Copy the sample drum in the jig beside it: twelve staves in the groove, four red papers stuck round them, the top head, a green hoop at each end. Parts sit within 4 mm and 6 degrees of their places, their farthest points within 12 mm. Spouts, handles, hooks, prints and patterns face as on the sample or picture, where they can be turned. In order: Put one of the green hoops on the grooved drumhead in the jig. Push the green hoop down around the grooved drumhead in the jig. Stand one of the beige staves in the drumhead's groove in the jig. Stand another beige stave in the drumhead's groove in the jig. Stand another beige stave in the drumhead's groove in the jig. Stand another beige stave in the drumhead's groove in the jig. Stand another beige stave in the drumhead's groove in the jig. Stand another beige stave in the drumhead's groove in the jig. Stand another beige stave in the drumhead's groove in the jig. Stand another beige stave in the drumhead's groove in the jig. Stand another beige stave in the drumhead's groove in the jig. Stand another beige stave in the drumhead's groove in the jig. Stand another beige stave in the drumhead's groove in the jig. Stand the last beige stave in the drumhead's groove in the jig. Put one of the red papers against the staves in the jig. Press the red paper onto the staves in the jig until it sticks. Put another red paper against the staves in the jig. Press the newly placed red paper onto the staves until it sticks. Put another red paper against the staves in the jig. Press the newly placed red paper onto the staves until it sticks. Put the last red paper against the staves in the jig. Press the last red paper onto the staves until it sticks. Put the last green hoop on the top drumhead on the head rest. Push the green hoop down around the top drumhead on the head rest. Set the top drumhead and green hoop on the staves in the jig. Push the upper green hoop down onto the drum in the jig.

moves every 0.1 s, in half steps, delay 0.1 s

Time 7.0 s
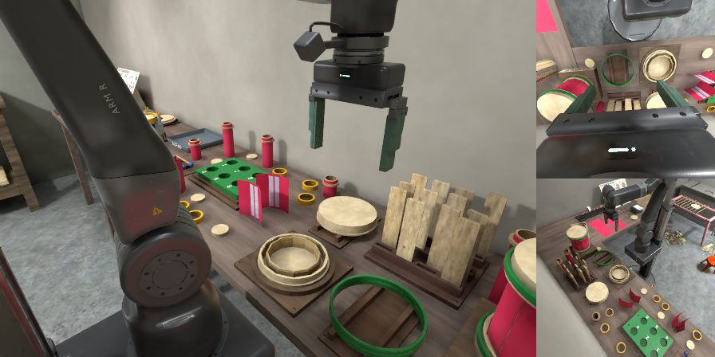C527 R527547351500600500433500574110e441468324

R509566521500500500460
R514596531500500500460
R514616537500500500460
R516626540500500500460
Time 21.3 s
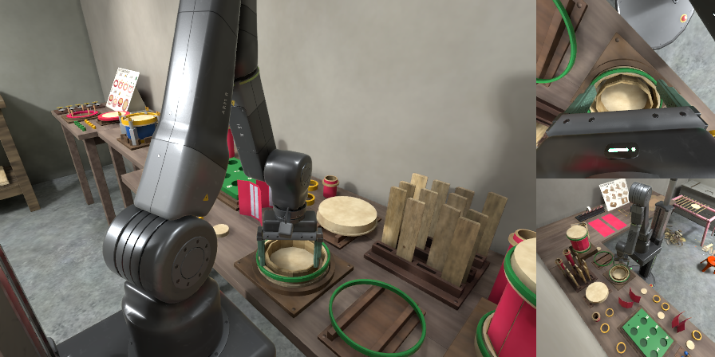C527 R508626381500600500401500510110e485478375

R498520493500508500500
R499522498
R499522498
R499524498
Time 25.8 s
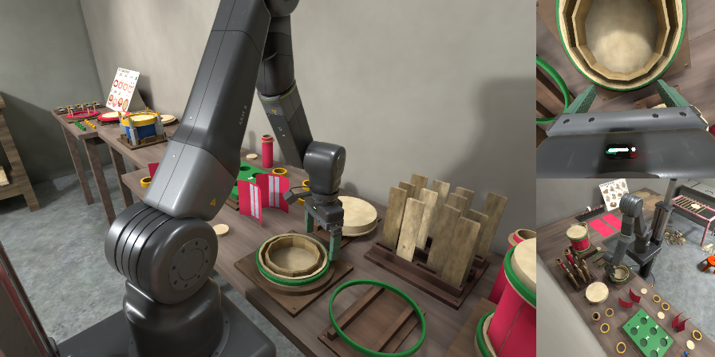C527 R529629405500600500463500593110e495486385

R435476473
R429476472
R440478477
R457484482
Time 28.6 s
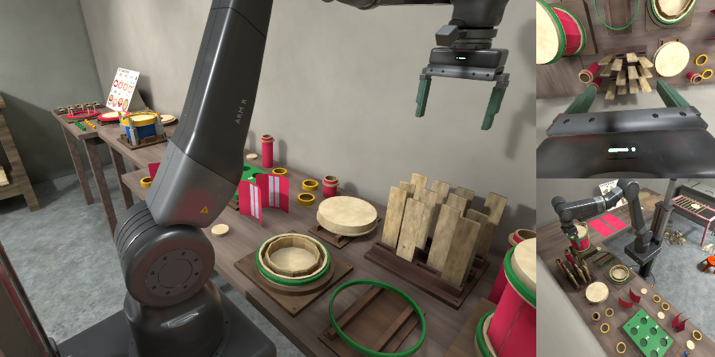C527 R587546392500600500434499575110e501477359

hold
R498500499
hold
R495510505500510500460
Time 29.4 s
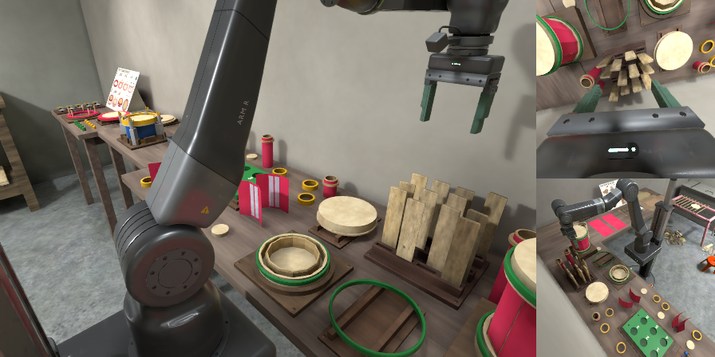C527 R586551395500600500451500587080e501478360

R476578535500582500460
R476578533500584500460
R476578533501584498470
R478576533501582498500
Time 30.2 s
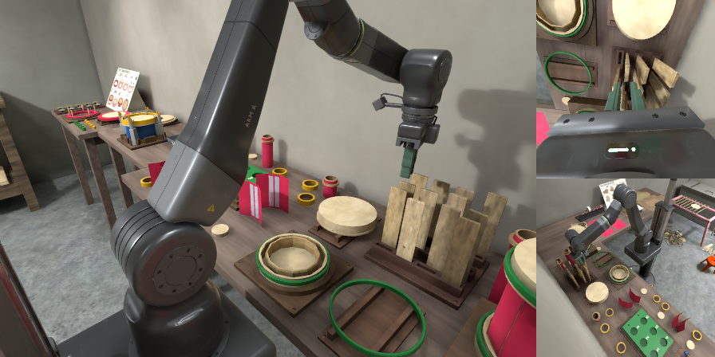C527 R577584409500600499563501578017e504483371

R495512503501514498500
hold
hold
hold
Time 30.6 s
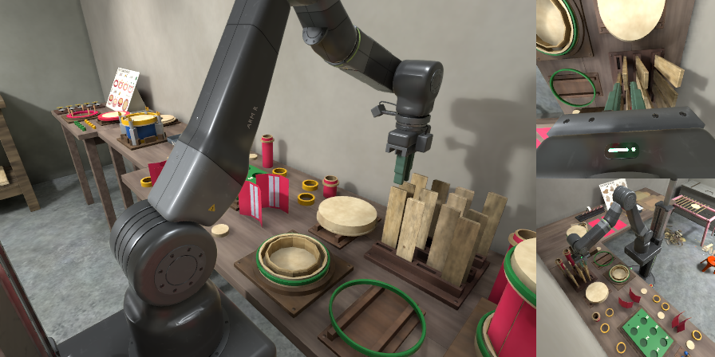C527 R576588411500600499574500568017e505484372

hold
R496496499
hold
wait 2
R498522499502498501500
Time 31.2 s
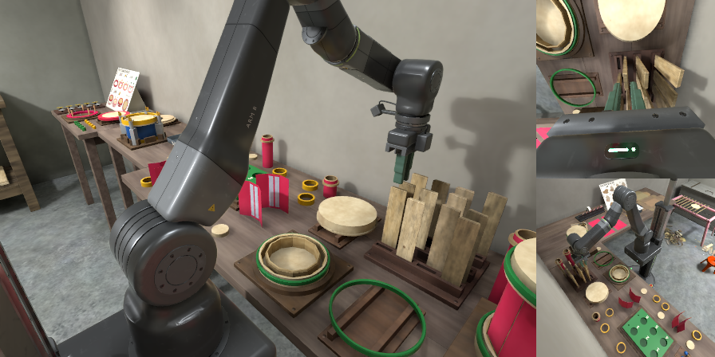C527 R576588411500600499574500568017e505484372

R498544499
R500548500500498500500
R498538499500496500500
R498520499
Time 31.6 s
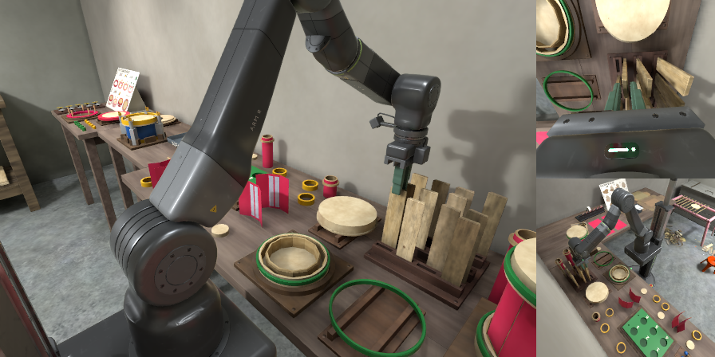C527 R576596411500600500573500569017e507486374

R499506498
hold
hold
R498498499500500500483
hold
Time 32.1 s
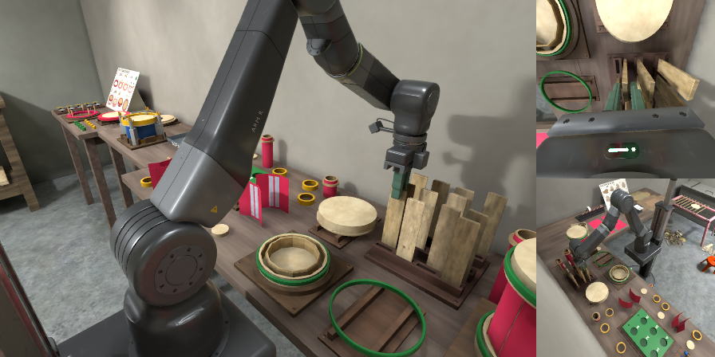C527 R576598411500600500572500570017e508487375

R498498499
hold
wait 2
R498496499
R498488499
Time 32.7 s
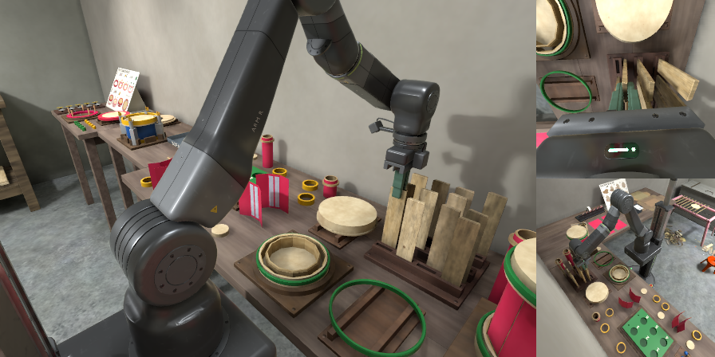C527 R576598411500600500572500570007e508487375

R498476499
R499454498
R497434497
R485422496500504500500
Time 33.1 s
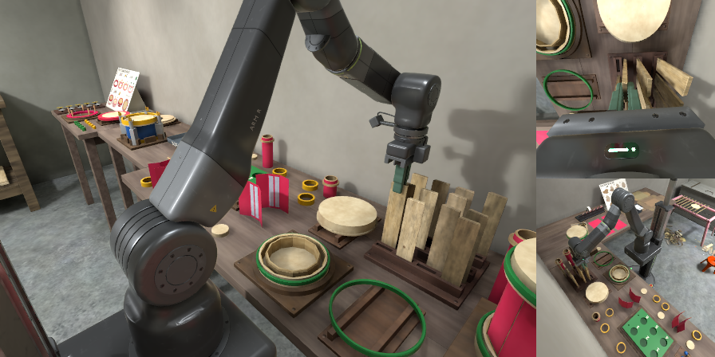C527 R576593411500600500572500570007e506485373

R467426493500506500500
R441450489500510500500
R416480482500516500500
R394500478500520500500
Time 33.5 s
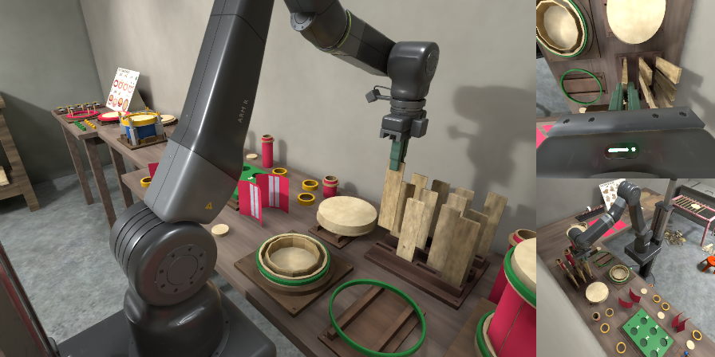C527 R569579409500600500575500566007e497478367

R380508476499522502500
R376512475499524502500
R377512473500524500500
R377512473500524500500
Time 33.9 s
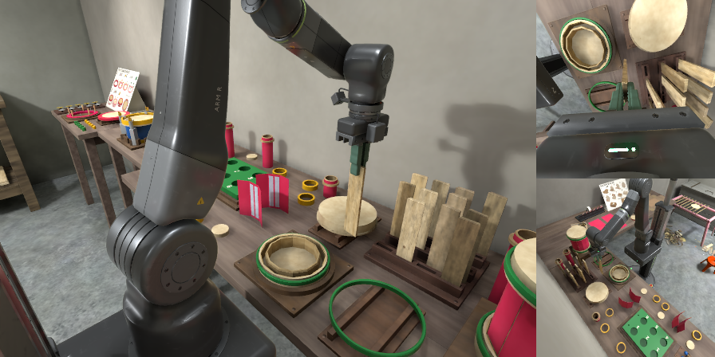C527 R545580404500600500585500553007e482471359

R374512475501524502500
R376512475501524502500
R376510475499524502500
R380510474499522502500
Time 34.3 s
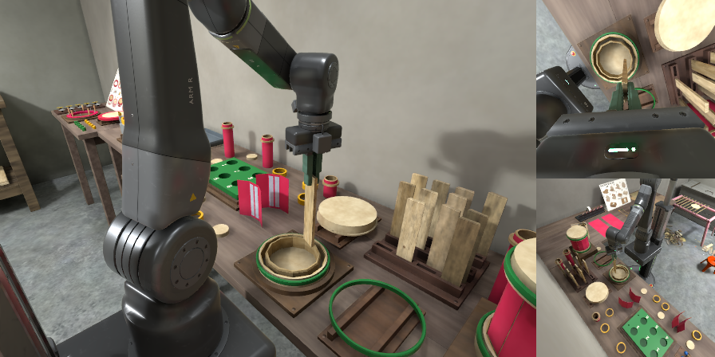C527 R518583399500600500593500537007e467467347

R390512477499520502500
R414510482501518502500
R439506489502512501500
R468502495500506500500
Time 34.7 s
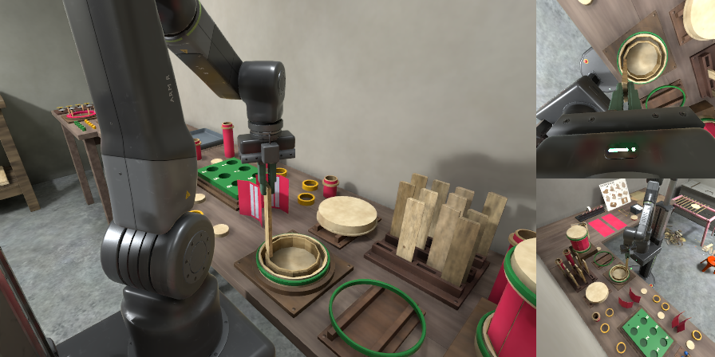C527 R495585394500600500598500522007e459466334

hold
R501498502499500502500
R502498501
hold
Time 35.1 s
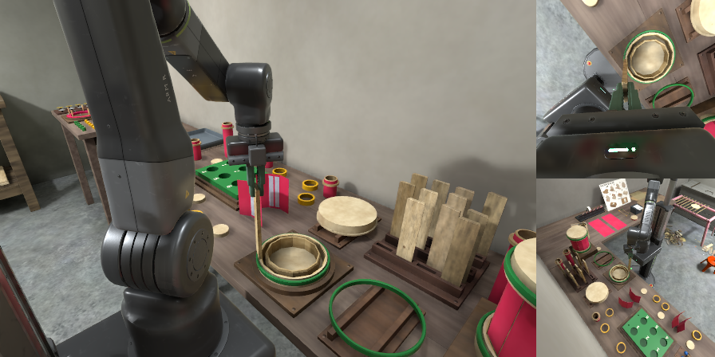C527 R491586393500600500598500519007e459466332

R500500500
hold
hold
R501502502
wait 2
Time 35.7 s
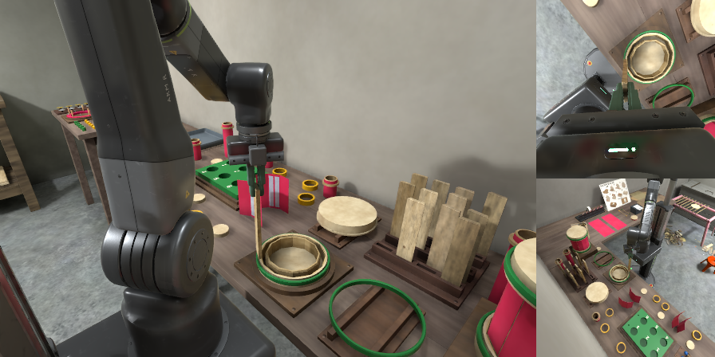C527 R491586393500600500598500519007e459466332

hold
R508502500
R516508502
R516512502
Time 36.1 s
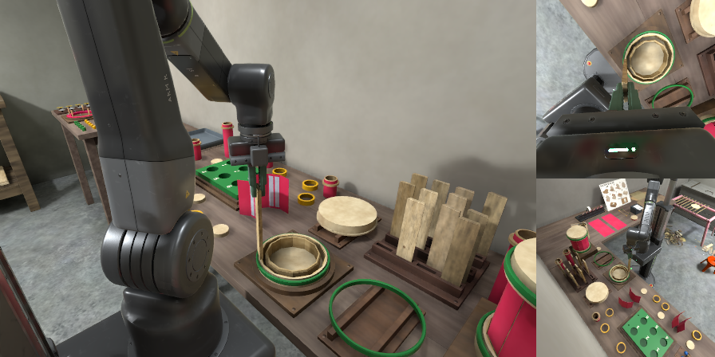C527 R492586394500600500598500519007e459466333

R510516503
R504526499
R502534499
R500536500
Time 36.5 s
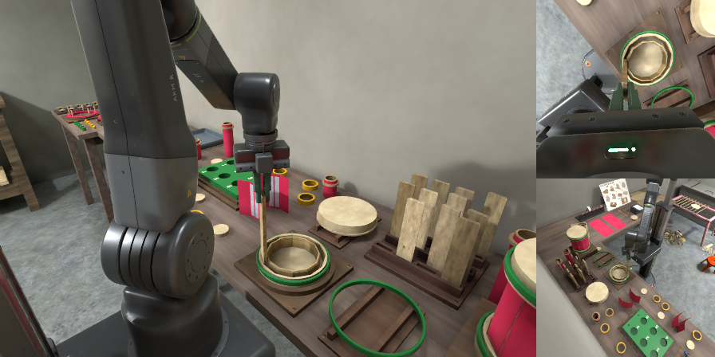C527 R494591394500600500598500519007e461466338

R500532500
R500518500
hold
hold
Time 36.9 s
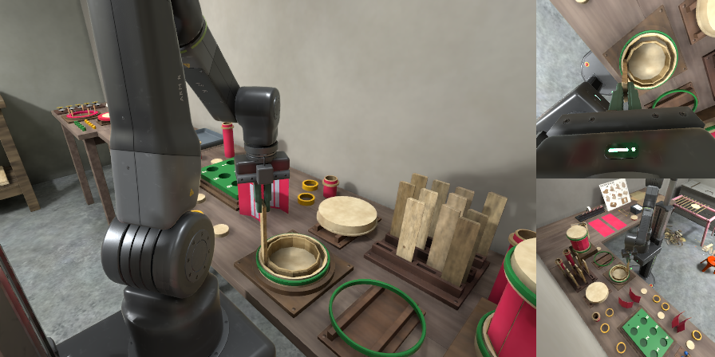C527 R494597394500600500598500519007e462466345

hold
R501500498
hold
R501500496
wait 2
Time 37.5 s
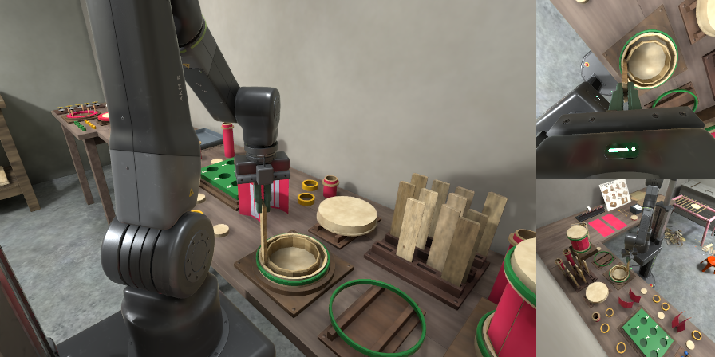C527 R494597394500600500598500519007e462466345

hold
R500500500500500500510
hold
hold
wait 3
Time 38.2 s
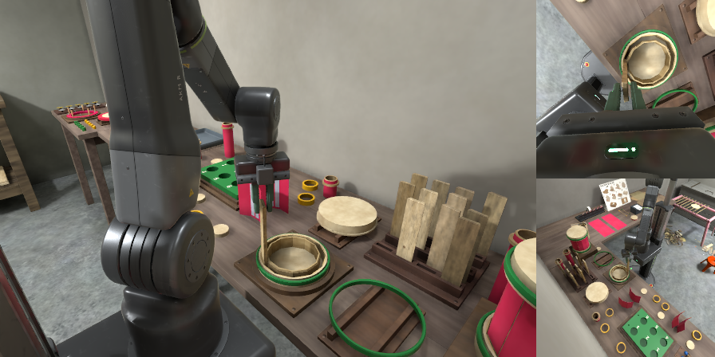C527 R494597394500600500598500519017e462466345

R501496498
R501488498
R500478500
R498470499
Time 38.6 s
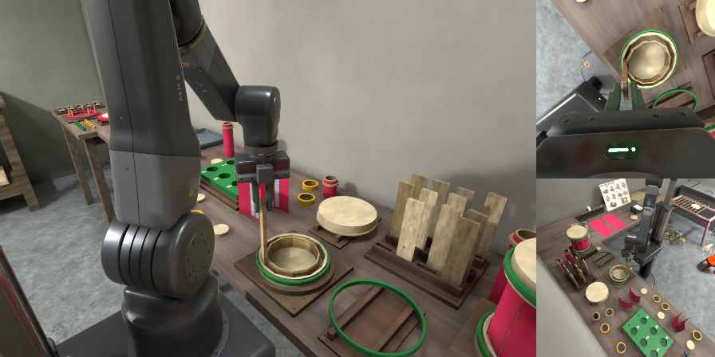C527 R494596394500600500598500519017e462466343

R509466498
R525464499500496500500
R549474502500490500500
R580490504500486500500
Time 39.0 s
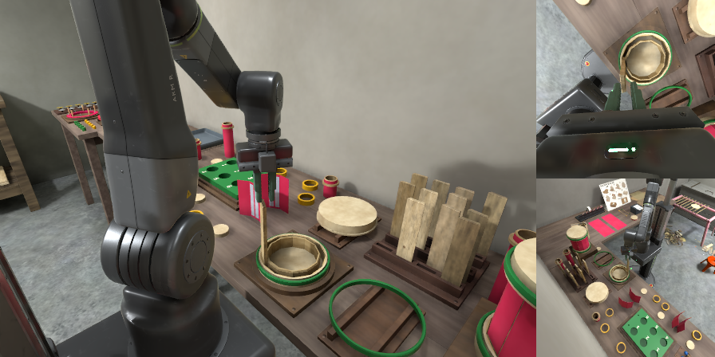C527 R496589394499600500598500520017e460466337

R603500502498482499500
R618502502499480498500
R622502501501478498500
R624502502500478500500
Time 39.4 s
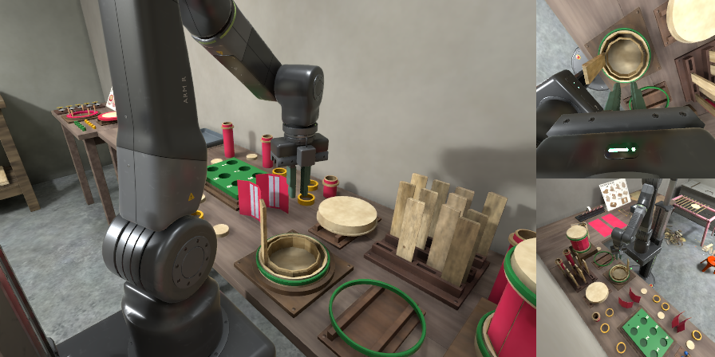C527 R517587395499600500595500533017e467467347

R624502502500478500500
R624502502499478498500
R625500500499478498500
R624500502501478498500
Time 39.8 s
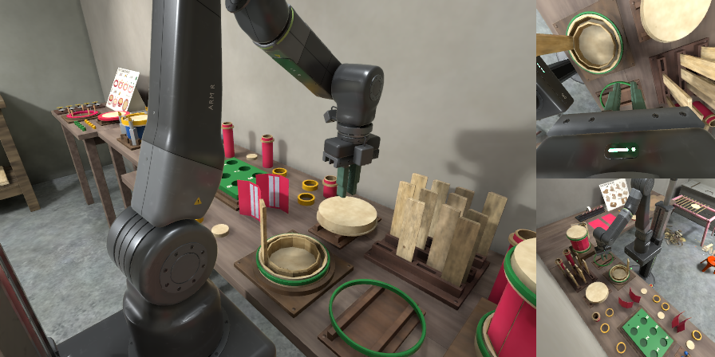C527 R544588395499600500588501548017e483471357

R620502503501478498500
R614502501501480498500
R596500500501482498500
R571498499501486498500
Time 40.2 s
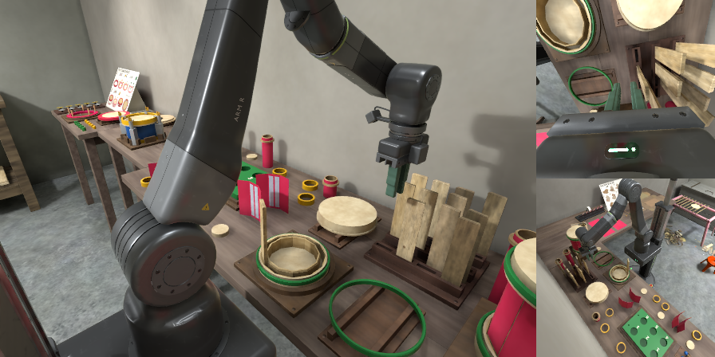C527 R570588396499600500579501561017e500478364

R542498499
R516498501
hold
hold
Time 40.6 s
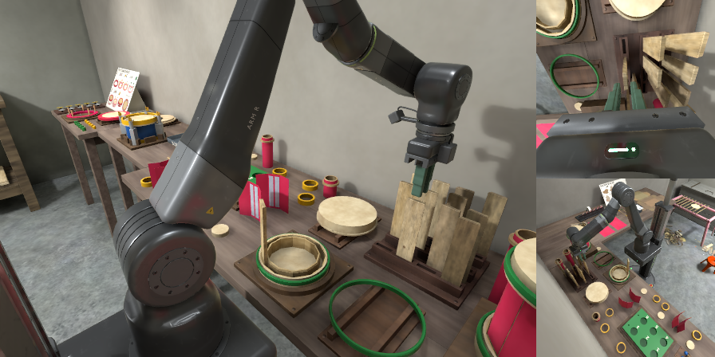C527 R581588396500600501575500566017e507482366

hold
R498500499500498500500
R498504499
R496522499
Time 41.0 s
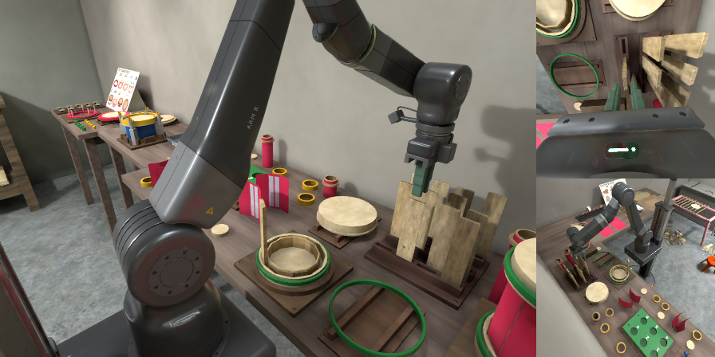C527 R581588396500600500575500567017e507482366

R496542499498500499500
R498546501
R498538499
R496522499
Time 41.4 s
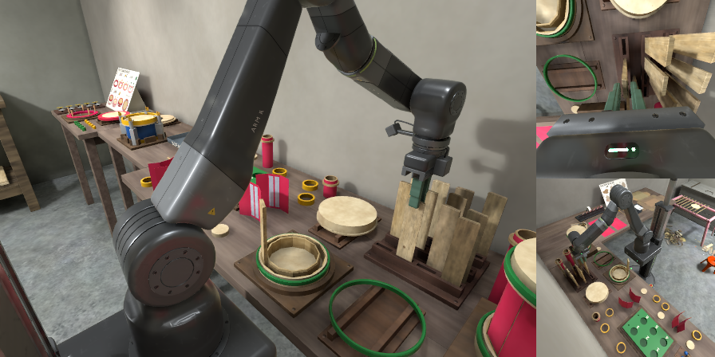C527 R581597396500600499575501567017e510485368

hold
R498498499
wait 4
R496496499
hold
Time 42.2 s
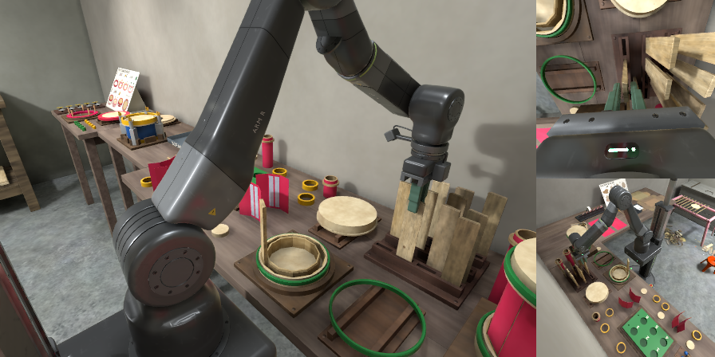C527 R581599396500600500575500567017e511485369

R498498499
hold
hold
R498498499500500500483
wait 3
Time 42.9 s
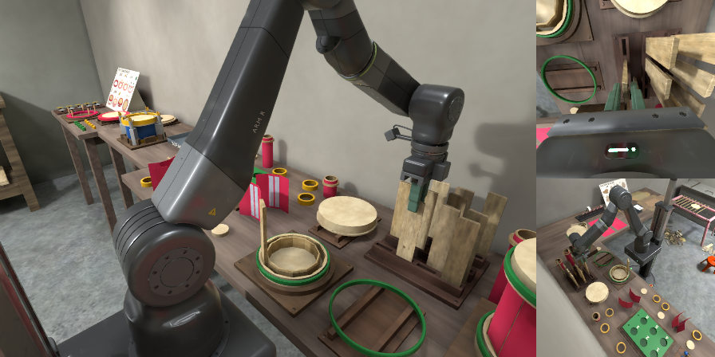C527 R581598396500600500575501567017e510485368

hold
hold
R498494499
R498484499
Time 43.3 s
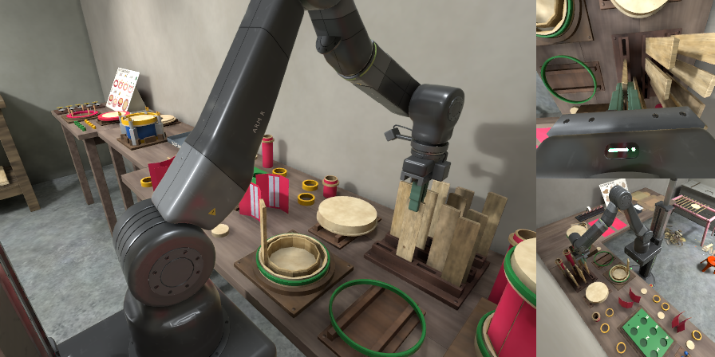C527 R581598396500600500575500567007e510485369

R498466499
R496444499
R490428497
R478422496
